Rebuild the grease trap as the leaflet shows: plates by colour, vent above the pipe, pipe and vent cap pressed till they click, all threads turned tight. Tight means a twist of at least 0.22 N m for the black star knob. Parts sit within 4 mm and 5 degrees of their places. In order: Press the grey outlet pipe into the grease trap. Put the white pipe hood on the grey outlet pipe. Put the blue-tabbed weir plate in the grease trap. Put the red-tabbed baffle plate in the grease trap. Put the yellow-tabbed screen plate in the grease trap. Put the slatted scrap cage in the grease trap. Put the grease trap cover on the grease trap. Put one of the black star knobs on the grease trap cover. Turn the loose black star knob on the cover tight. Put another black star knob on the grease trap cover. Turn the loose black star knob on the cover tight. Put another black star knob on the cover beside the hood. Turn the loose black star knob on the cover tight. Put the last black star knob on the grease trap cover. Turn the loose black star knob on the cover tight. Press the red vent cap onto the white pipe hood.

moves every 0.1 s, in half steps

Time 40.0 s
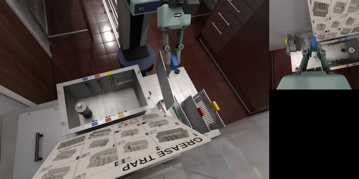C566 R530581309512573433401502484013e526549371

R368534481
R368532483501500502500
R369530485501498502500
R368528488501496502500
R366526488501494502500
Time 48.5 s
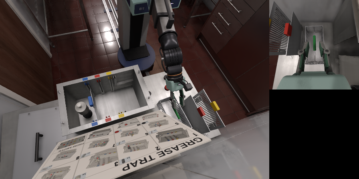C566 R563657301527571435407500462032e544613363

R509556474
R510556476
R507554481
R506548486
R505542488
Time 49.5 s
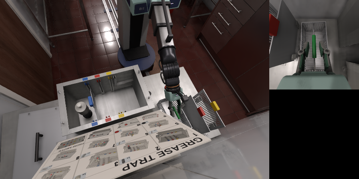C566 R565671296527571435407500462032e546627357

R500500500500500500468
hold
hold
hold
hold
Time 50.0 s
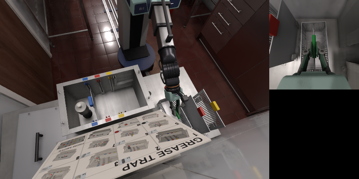C566 R565671296527571435407500462011e546627357

hold
hold
hold
R501482498
R508464492500502500500
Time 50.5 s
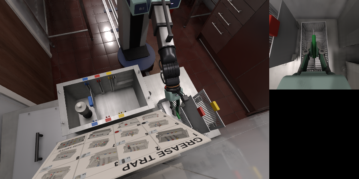C566 R565670295527571435407500462011e546626357

R525456470500504500500
R541462447500508500500
R551478431500508500500
R549494432498508501500
R536512452
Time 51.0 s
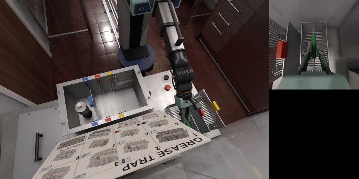C566 R574665284523571433406500467011e555621347

R520526474499504498500
R508526492
R501516498
hold
R500500500
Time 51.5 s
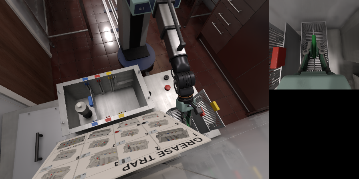C566 R575669282523571433405501468011e558625344

hold
hold
R501508498
R501514496498498501500
R501516496
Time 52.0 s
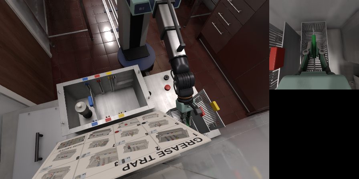C566 R576670281523570433405500468011e558626344

R499512498
hold
R500504500500500500523
hold
hold
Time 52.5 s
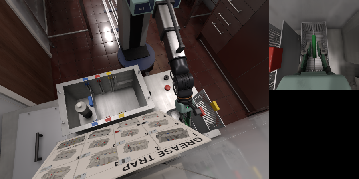C566 R576672281523570433405500467019e558627343

hold
hold
hold
R499482504
R497460511
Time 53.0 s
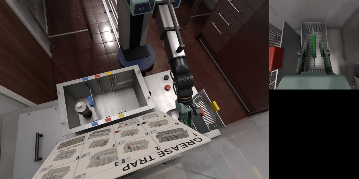C566 R576670281523570433405500467034e558627343

R494434529499502498500
R490422546495504497500
R492438575490506493500
R493464600483508490500
R495490616478508488500
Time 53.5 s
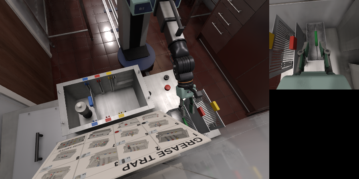C566 R574658293523566429404502470034e556618358

R496500619476508488490
R501498620479502491500
R507496619480496495500
R520504607479490500500
R533520588480488502500
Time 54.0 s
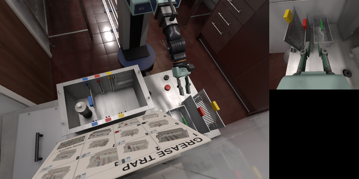C566 R576658321527550418405502469024e554624389

R536532552484492501500
R531538520487498499500
R519530503493502498500
R512518497
R504506499
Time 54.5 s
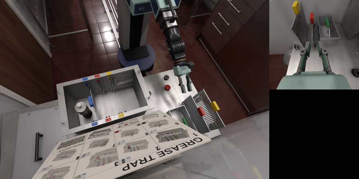C566 R581664325528544415405500468024e557632396

R502502499500500500500
hold
hold
R505508488
R508514477
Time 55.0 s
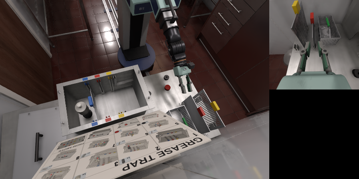C566 R581665324529544415405500468024e558633396

R513522465
R514522461
R514522461
R511518466
R507514475
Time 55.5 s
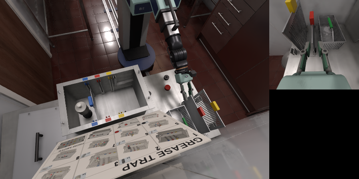C566 R584669317529544415405500468024e560637388

R506508484
hold
hold
hold
R500500500498500501476
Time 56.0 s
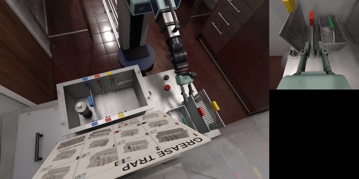C566 R584670315529544415405500468024e561638386

hold
hold
hold
hold
hold
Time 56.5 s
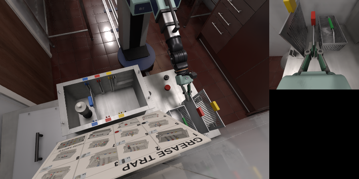C566 R584670315528543414405500468002e561638386

hold
hold
R500484500
R500468500
R500452500
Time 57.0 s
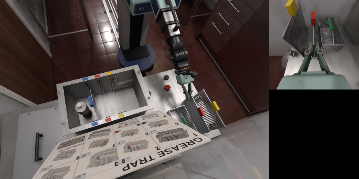C566 R584667315528544415405500468002e561636386

R499446502
R500448500
R500454500
R500468500
R500482500
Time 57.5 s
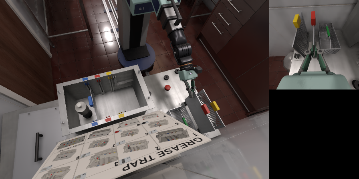C566 R584658315528544415405500468002e561628386

hold
R500496500
hold
hold
R503490512501504502500
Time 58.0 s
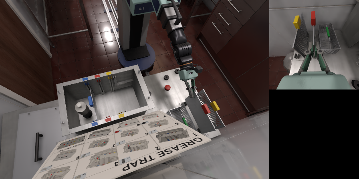C566 R584657315528544415405500468002e561627387

R509480524502506506500
R513462546503512512500
R515450560505516519500
R518442572505522526500
R517440574507524531500
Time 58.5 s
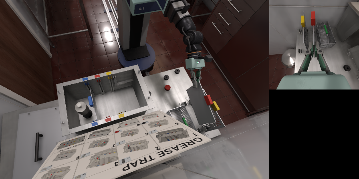C566 R588648326513551415403488479002e569618396

R514444571505524534500
R510450564507520538500
R506462557505518540500
R503470549506516542500
R499478542506514542500
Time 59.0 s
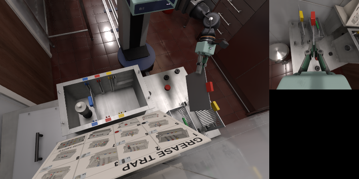C566 R589640338487555418407464491002e583607406

R498484536508510541500
R496490530508508543500
R495492526508508543500
R493496525508508543500
R491498521510506543500
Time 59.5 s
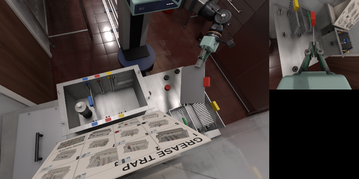C566 R588637346461551423425434494002e593607409

R491500519510506543500
R492500517510504543500
R492502515512504542500
R491502513512502542500
R490504509513502544500
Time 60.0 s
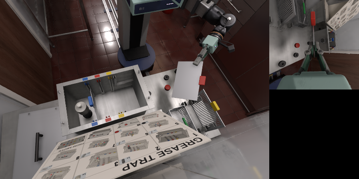C566 R586638349444543429449415489002e601611408

R490506507513502544500
R489508505514502542500
R489508505516502541500
R488510503516500541500
R490510501516500543500
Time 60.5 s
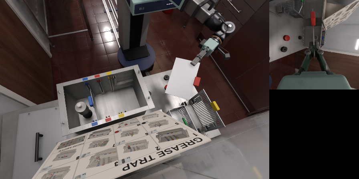C566 R584640350432531434479405478002e605618406

R489510499516500543500
R489510499518500541500
R491510496518500541500
R490512494520498540500
R490514493520498540500
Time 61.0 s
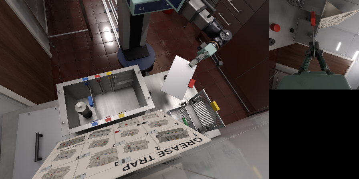C566 R582642349425518437506406466002e608627404

R489516491520498540500
R490516488520498540500
R490516486522498540500
R490518486524498539500
R489518484523498537500
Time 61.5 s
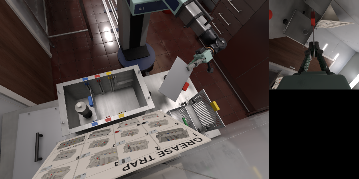C566 R579646347422505437535421450002e607636401

R491520482523498537500
R490520478523496537500
R491522476525496537500
R490522474525496537500
R490524472525498537500
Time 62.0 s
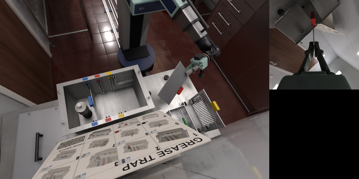C566 R577651341424495435556444439002e605644397

R487524470524498535500
R487524468526498532500
R488524466526496532500
R487526462525496530500
R484526459525498530500
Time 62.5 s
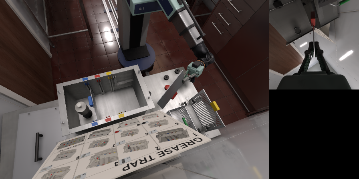C566 R574656334427490432568472432002e602652392

R481530455524498526500
R478530452524500525500
R473528449518500518500
R471526450514502513500
R467522455506504507500
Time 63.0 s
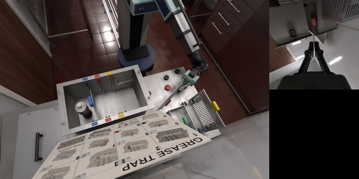C566 R569662324429490431570492429002e598658383

R466520460502506501500
R463518465497508497500
R461518465494510493500
R458516468492510492500
R458514468492508492500
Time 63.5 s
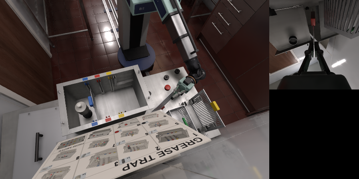C566 R561666316424491435565489425002e593662373

R456512469493508496500
R456512469
R461510472499504502500
R469508478501502504500
R479504485502502506500
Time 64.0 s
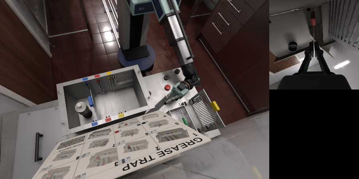C566 R552669309422491439562487423002e587664365

hold
R495500497
hold
hold
R489502491504500505500
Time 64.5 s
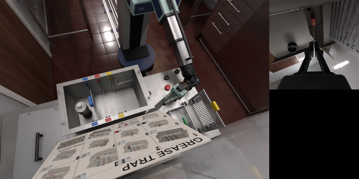C566 R551669308422490439562488422002e586665364

R478504481507500509500
R468506474512498513500
R465506471513498515500
R460504470515498517500
R462506467517496516500
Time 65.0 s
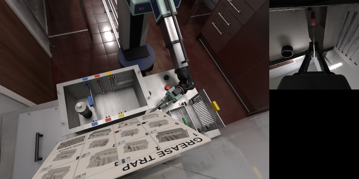C566 R545671303423489437563500422002e580667360

R462504467519496517500
R462502467522496519500
R464500469524496518500
R467496470526494518500
R471494473526494518500
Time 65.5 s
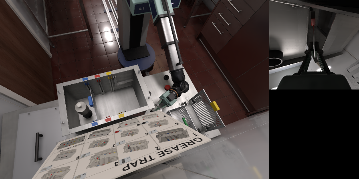C566 R536671295427491432564524427002e571667356

R474494474526494518500
R479494477526492518500
R481494478528492517500
R482492482528492517500
R487492483526492518500
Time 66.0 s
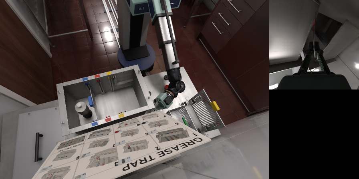C566 R531670291432497427564546438002e565663354

R489492482526492518500
R489494484526494518500
R491494484526494518500
R492496486526494518500
R494498487526492520500
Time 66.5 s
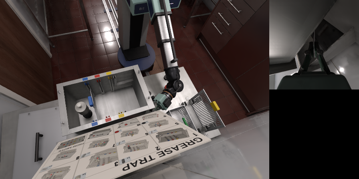C566 R529669287436504424559565453002e561658353

R494500487524494520500
R495500489521494517500
R493500491518496514500
R495500495513498511500
R497500497
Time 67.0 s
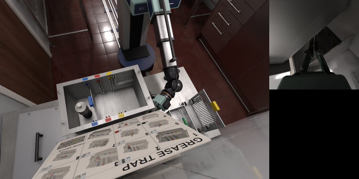C566 R528669285438508422554577465002e559656352

hold
hold
hold
R498500499505498505500
R495500495512498511500
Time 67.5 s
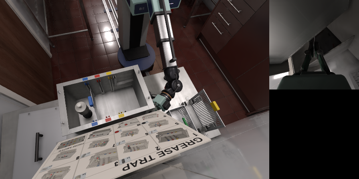C566 R528669285438509422552579468002e558656352

R489502491519498515500
R488504487521500517500
R485506485523500516500
R483506484523502516500
R479506483523506514500
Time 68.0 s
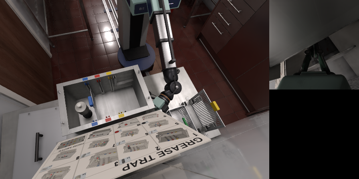C566 R525670282437514424543588481002e557654348

R474508480523510514500
R473510479520512513500
R471512479518514514500
R471512479515514510500
R474510482513514509500
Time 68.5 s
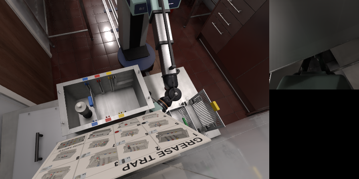C566 R519673277428520434533594493002e556654339

R482508486509510504500
R490508493
R493506498501502498500
R496508499501500496500
R496508499501500496500
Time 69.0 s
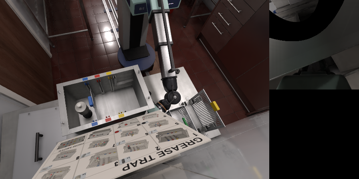C566 R516675276426523437533594495002e555654335

R496506499501498496500
R502504501503496497500
R512502505506494498500
R517498508506492498500
R519496509508490498500
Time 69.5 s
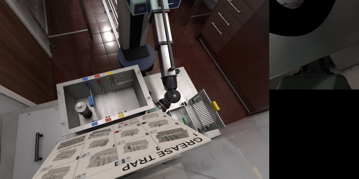C566 R518676276428526435535594499002e554653336

R519496509508490500500
R519494509506490500500
R519496509506492498500
R520494511506492498500
R518494512504490499500
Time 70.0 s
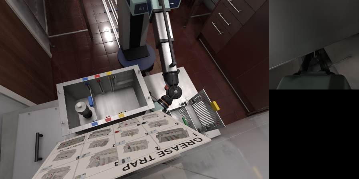C566 R522675279433531432536593507002e556650340

R518494512503490497500
R516494512503490495500
R516492512503492495500
R516492514501492496500
R516492512501492496500
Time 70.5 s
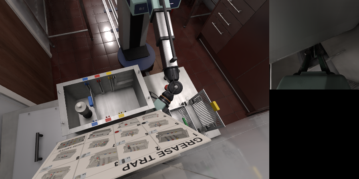C566 R526673281439534428538592511002e556647345

R516492512500492494500
R516490512502492493500
R518490512502492493500
R515490510500494494500
R508488506496496499500
